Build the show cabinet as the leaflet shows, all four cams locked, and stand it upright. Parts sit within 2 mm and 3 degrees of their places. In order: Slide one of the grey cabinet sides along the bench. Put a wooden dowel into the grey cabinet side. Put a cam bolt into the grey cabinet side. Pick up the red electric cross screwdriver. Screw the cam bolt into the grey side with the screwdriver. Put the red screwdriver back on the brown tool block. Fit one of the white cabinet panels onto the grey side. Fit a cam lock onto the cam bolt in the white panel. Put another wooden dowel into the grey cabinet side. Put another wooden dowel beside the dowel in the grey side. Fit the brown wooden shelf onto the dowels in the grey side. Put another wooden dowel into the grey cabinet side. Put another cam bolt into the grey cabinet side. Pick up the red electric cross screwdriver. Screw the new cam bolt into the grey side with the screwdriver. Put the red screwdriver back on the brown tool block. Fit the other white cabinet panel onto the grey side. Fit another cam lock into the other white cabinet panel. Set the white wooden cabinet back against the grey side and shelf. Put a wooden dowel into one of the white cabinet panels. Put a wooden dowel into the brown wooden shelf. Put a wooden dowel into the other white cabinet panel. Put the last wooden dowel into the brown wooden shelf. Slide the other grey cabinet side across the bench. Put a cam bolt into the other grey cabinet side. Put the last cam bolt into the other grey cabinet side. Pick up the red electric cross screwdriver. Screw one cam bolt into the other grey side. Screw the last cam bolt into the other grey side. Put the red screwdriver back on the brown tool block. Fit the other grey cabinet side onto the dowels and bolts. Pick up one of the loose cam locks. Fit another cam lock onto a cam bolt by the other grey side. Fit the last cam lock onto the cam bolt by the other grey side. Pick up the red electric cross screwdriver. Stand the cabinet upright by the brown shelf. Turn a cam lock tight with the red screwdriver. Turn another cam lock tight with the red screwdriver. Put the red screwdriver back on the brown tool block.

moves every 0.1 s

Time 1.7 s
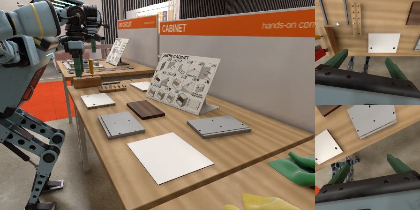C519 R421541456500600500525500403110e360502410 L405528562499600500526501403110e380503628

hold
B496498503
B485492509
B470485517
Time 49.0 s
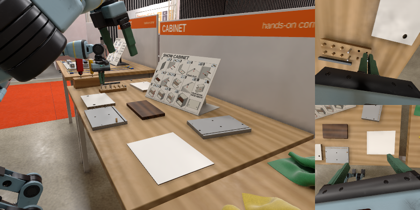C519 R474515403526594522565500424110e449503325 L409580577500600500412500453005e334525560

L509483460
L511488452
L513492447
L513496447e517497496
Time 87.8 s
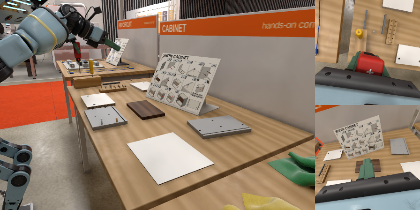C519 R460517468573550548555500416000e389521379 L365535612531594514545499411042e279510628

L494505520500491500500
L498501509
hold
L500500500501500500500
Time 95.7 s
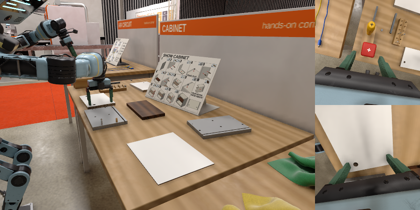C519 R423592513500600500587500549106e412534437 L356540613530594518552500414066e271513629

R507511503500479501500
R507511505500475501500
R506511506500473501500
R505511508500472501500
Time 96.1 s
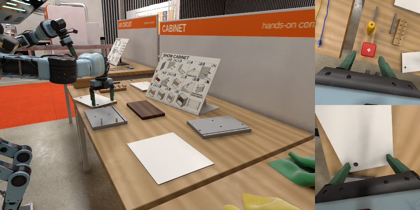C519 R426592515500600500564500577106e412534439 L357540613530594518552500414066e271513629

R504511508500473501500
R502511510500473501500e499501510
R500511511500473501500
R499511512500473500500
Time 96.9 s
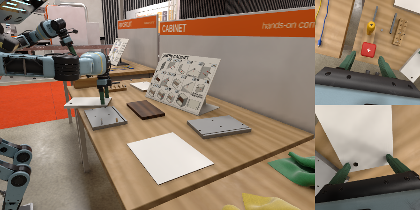C519 R426592525500600500492500600106e411533449 L357540613530594518552500414066e271513629

R489511513500473501500e498502511
R487511512500474501500e498501511
R488511511500476501500
R490511508500481501500
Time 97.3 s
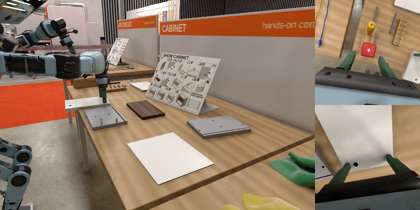C519 R422592529500600500460500592106e410532453 L357540613530594518552500414066e271513629

R492511506500487501500
R495511503500493501500
hold
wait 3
R497511500500500501500
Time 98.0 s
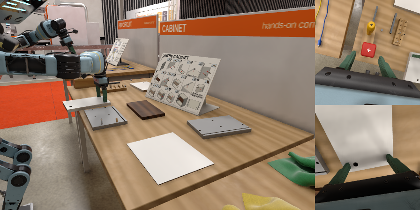C519 R420592531501600500447500585106e410533455 L357540613530594518552500414066e271513629

R496511500500502501500
R496511501500504501500 L501501501
R496511501500504501500
R497511500500503501500
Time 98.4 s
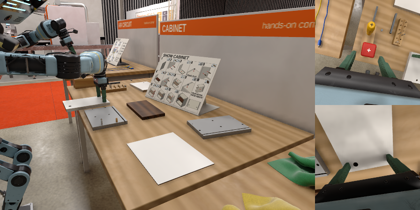C519 R419592531501600500450500587106e409533455 L357540613530594518552500414066e271513629

hold
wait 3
R498505500
R497499500
R498486500
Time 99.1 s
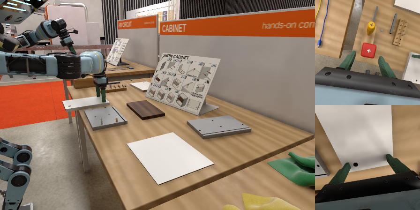C519 R419592531500600500451500587106e410533455 L357541613530594518552500414066e271513629

R499474500
R499475500
R500484499
R501493500
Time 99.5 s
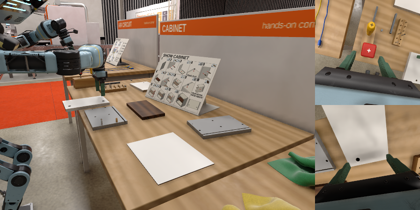C519 R418583531500600500452500588106e410529454 L357540613530594518552500414066e271513629

R500497500
hold
R500500500 L500500500
R500500500
R500496500e499501501 L500495500e503503500
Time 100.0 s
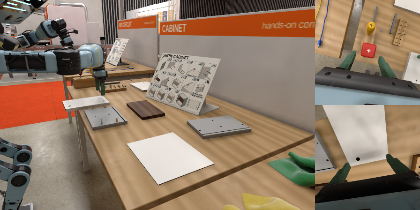C519 R418582531500600500452500588106e410528455 L357540613530594518552500414066e271513629

R500488500e498503502 L500488500e506503500
R501481500e496501502 L500481500e508500500
R501476500e495496503 L500476500e509495499
R500472501e495491504 L500472500e508491498
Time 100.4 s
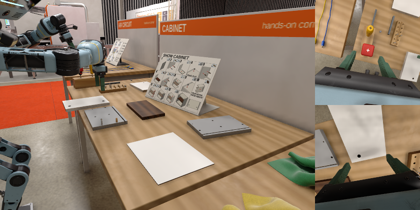C519 R419576531500600500452500588106e408528455 L357534613530594518552499414066e274513629

R499478500e495490503 L499477500501500500500e506490498
R500479500500500499500e495488502 L500479500e504489498
R501478500e495485502 L500478500e504487498
R500477500e495484502 L500477500e504486498
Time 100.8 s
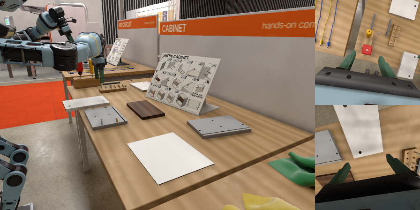C519 R419564531501600500452500588106e406522456 L357522613531593518552500414066e277508628

R500480500e495485502 L500480500e503487498
R500481500e494486503 L500481500e503488497
R500480500e493486503 L500480500e503488497
R500483500e492486503 L501482500e503488496
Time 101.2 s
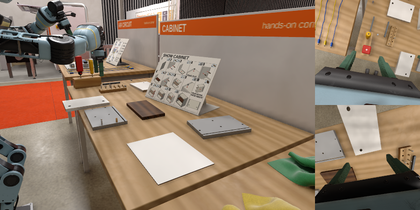C519 R419555532500600500452500588106e404516457 L357513613531593518552500414066e279502627

R500491500500500501500e492490503 L501490500e502492496
R499499500e494499503 L501498500499500501500e503501497
R499502499499500501500e497504502 L500502501e503506498
R500501499
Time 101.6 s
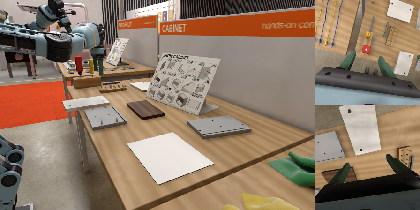C519 R418553531499600500452500588106e401515458 L357511613529594517552499414066e280501626

L500498500
hold
R499499500501500499460
R494502498502502499460e503500491
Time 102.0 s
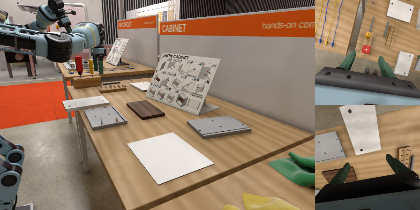C519 R418553531499600500452500588105e401515458 L357511613530594517552500414066e280501626

R488506495504505499460e505501481
R477511490509509497466e504512468
R465515486513513496500e501524458
R457518483516516495500
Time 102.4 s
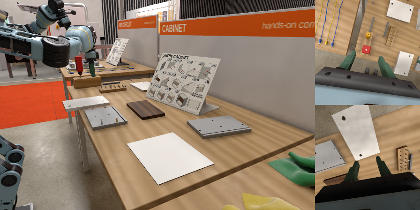C519 R409557527504599512463490592050e403520445 L357511614530594517552499414066e280501626

R456519482517517495500
R456520482517518495500
R456521483518519495500e482537464
R457522484520520494500e475541467
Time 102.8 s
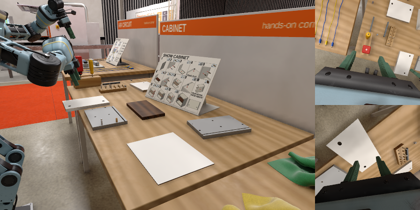C519 R390566519518592534487468594050e398534428 L357511613530594517552499414066e280501626

R461522485521521494500e471541470
R466521487520520494500e468538475
R471521489520520494500
R476519491520520494500
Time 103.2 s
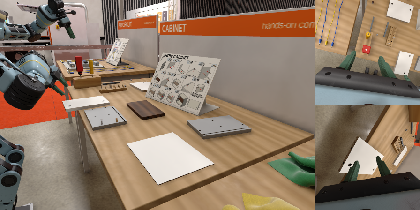C519 R376574514536579550507444582050e384551416 L357510613530594517552500414066e280501626

R480520491520521494500
R484520493521522493500
R489522495522523492500
R492522496522523492500
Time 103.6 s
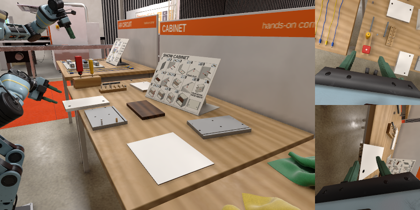C519 R368583510559558557524421556050e365564410 L357511613530594517552500414066e280501626

R495522497522522492500e462521503
R496519498520520493500e469517508
R497513498515515495500
R498508499509509497500
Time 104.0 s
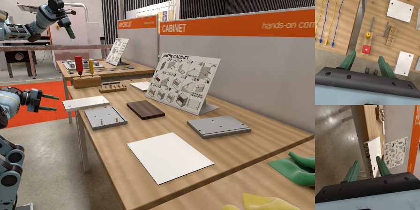C519 R365592509581533549528406519050e351572411 L357511614530594517552500414066e280501626

R500504499504504498500
hold
hold
hold
hold
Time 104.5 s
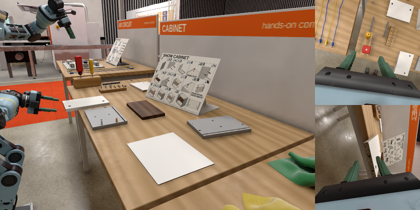C519 R365593509583530547527405515050e350573412 L357511613530594517552500414066e280501626

R504500503502500496500
R508501505505500491500
R513501509508499485500
R517501511509498481500
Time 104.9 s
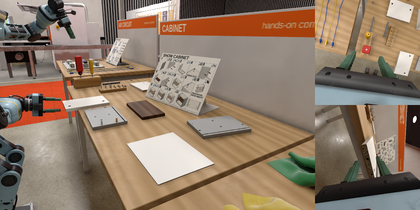C519 R368594511586516549514401508050e350573414 L357511613530594518552500414066e280501626

R520501512507499485500
R521501513504500492500e511499513
R521500513e512498512
R521500511
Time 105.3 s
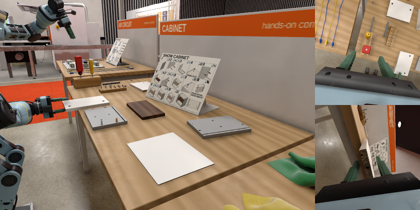C519 R378594517587500550500400500050e354573419 L357511614530594518552500414066e280501626

R517500509
R511500506
R506500503
R502500501
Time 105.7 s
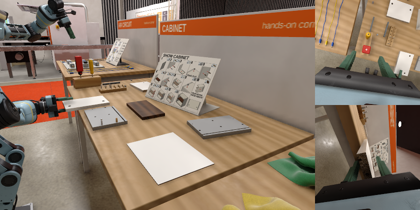C519 R382594519587500550500400501050e357572421 L357511613530594518552500414066e280501626

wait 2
R500500500500500500460
R500500500500500500460
R500500500500500500460
R500500500500500500464
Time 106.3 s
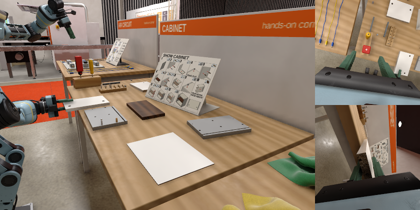C519 R382594519587500550500400501021e357572421 L357511613530594517552500414066e280501626

hold
hold
hold
hold
Re506498502
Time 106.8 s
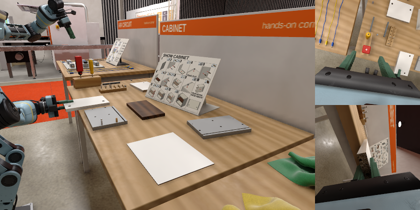C519 R382594519587500550500400500016e356572421 L357511613530594517552500414066e280501626

Re514495506
Re519492508
R500500501e519491510
Re519491511
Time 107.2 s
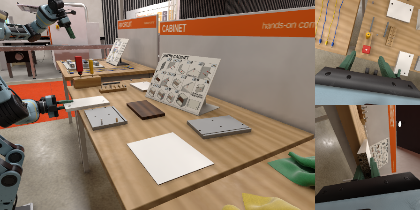C519 R382594519587500550500400500016e363569425 L357510613530594518552500414066e280501626

R499498500e515492508
R498494499e509495502
R497485498
R495476497
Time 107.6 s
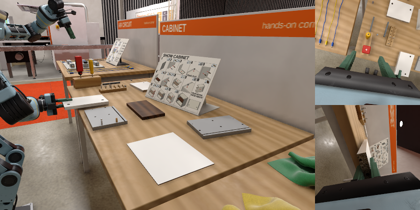C519 R381592519586502550501400501016e367567426 L357511614530594517552500414066e280501626

R499469497500501502500
R509467498499503508500
R521466501499506514500e515490501
R531466502498508519500e519488507
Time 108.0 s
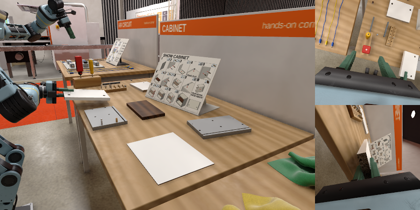C519 R386577519588518544519402503016e371564425 L357510613530594518552500414066e280501626

R536464503497508522500e519487511
R535463503496508523500e519486517
R531461501497509524500e518485524
R526460497497510526500e517485530
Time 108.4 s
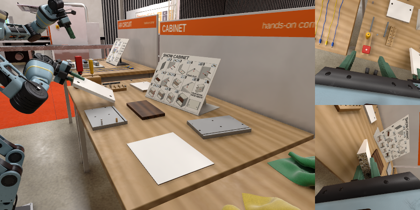C519 R401561519578554530556417504016e379558432 L357510613530594518552500414066e280501626

R517465495497509522500e515485528
R508476496498505514500e513486519
R503483500499502508500e527469506
R502486497499503507500e543445496
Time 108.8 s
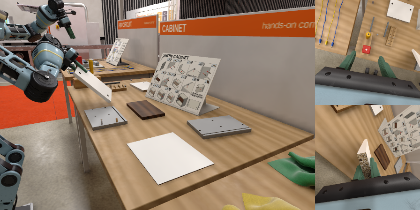C519 R404551518566572523573432501016e387550440 L357511613530594518552500414066e280501626

R504486493498504507500e536448494
R504489493498504508500e520468498
R503488496498503508500e513477501
R502483495498504509500e515469500
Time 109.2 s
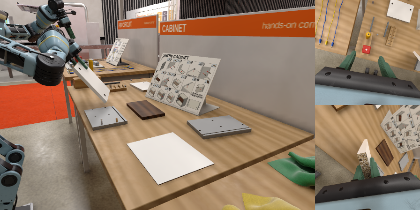C519 R406546516557581517582443499016e398533440 L357511613530594518552500414066e280502626

R499475490498506514500e518455497
R496469486497508520500e517449495
R491462482496509523500e514448493
R485458478496509526500e511448489
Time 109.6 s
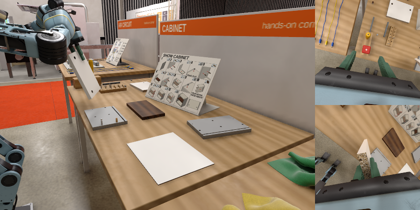C519 R403532509529595507595471491016e405514438 L357511613530594517552500414066e280501626

R484460479496512525500e507455489
R487467484497516522500e504466490
R494482494499521516500e501473493
R503500506500527509500e500476496
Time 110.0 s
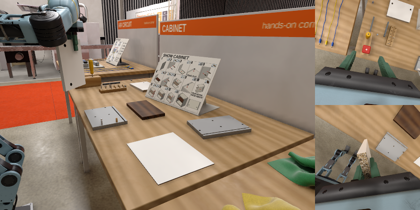C519 R399522504501600501594499465016e407498434 L357510613530594518552500414066e280502626

R510511514500531503500e500476499
R513518517500533501500e499478503
R514518518500533500500e499487509
R514517518499532500500e500499513
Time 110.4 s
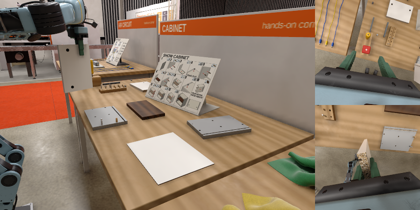C519 R403528511500600501571501429016e407490435 L357510614530594518552499414066e280501626

R510517514499526501500e500505514
R507509510500518500500e500504509
R504503505500510499500e500502505
R501504501e500503503
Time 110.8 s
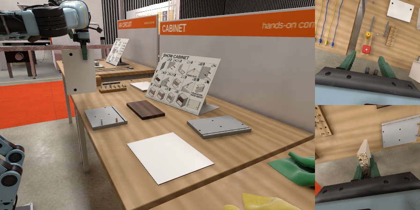C519 R407534515500600500547500412016e407492439 L357511613529594517552500414066e280502626

Re500499501
R500499500500500501500
hold
hold
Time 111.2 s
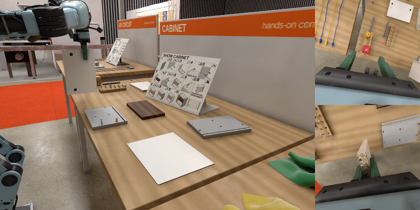C519 R407533516499600500547501412016e407492439 L357510614530594518552500414066e280502626

hold
hold
B500498500
B501494500
B502490500
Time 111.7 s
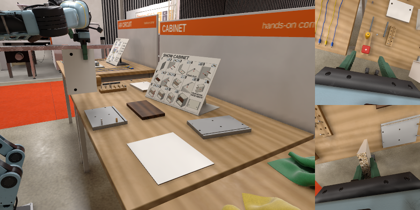C519 R408533515500600500547500412016e407492438 L358511613530594517552499414066e281502625

B502487500
B503483500
B503479500
B504476500
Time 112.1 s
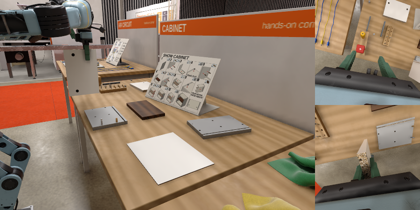C519 R413533508499600500547500412016e412492433 L363511606530594517552499414066e285502619

B504473500
B504470499
B505468499
B506466500
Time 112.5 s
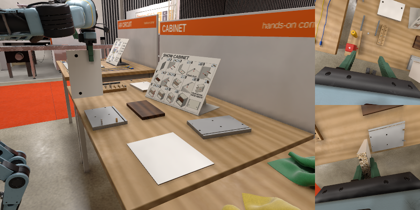C519 R421533497499600500547501412016e419492422 L371511595530594517552500414066e293502609

B506464500
R500499500 B506463500
B506462500
B506461500
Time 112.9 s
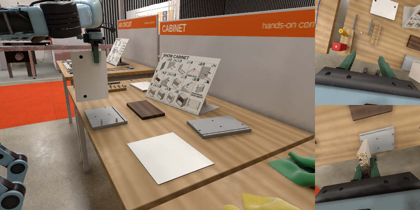C519 R431533484499600500547501412016e429492410 L381511582530594517552500414066e303502596

B506461499
B506462499
B505463500
B505463500
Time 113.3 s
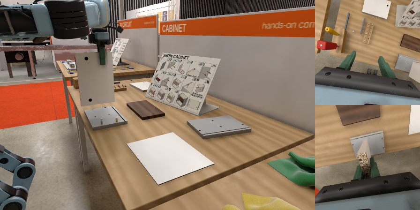C519 R441534471499600500547501412016e439492396 L391511569530594517551500414066e313502583

L499500500 B505465500
B506467500
B505469500
B504471500
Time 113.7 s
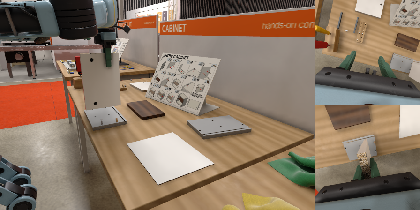C519 R450534459499600500547501412016e448492384 L400511557530594517551500414066e322502571

B504475500
B504478499
B503481499
B502485500
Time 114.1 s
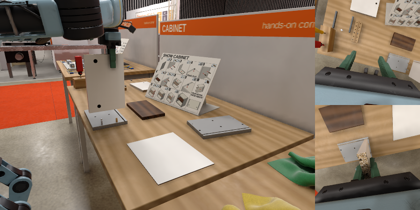C519 R455534452499600500546501411016e454492376 L405511550530594517551500414066e328502563

B502489500
B501492500
hold
hold
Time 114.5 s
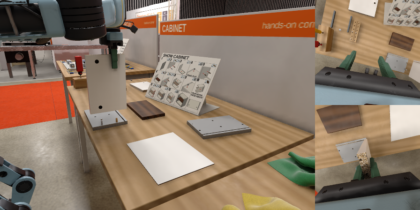C519 R457534449499600500547501411016e456492373 L407511547530594517551500414066e330502560

hold
hold
hold
hold
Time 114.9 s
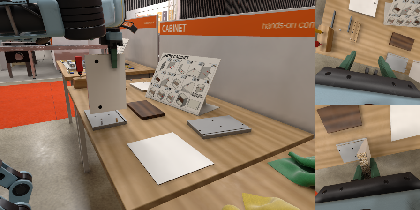C519 R457533450499600500547501411016e456492373 L407511548530594517551500414066e330502560

hold
hold
R500504501 L494498499500505498500e487496503
R500509501 L488498499500510495500e469494506
R499511501 L476502498500519490500
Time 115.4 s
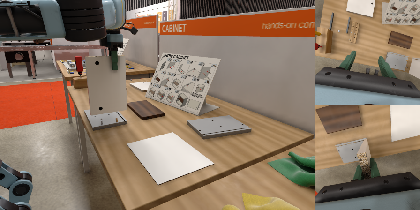C519 R457535450499600500546501411016e456493373 L406510547533593516547499412066e324500561

R499509501 L468509496500526486500
R499505501 L465515495500528485500
L466518494499528486500
L468520494499527487500
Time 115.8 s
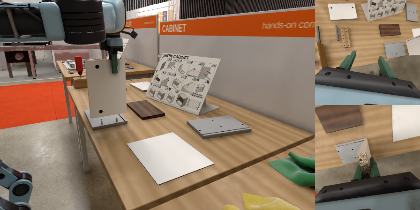C519 R456538450499600500547501412016e456495373 L393515546553585500512493401066e290498559

L469520494500525488500
L470519494500523488500e447469470
L471522496499522488500e460484474
L471527497499522488500e469499479
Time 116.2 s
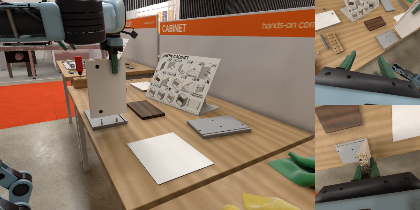C519 R457538450499600500547501411016e456494373 L378525543565572476471495405066e266486546

L473528497500520489500e477508484
L481524497500514492500
L489517498500509495500
L495508499
